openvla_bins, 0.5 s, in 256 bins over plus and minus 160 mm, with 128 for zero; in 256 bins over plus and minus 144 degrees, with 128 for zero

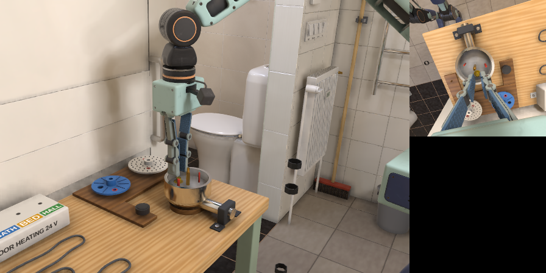R -57 58 842, -3 93 36, -55 29 -78, 16. Camera 454, 4 -93 -36

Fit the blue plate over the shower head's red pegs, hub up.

50 101 133 128 127 128 71
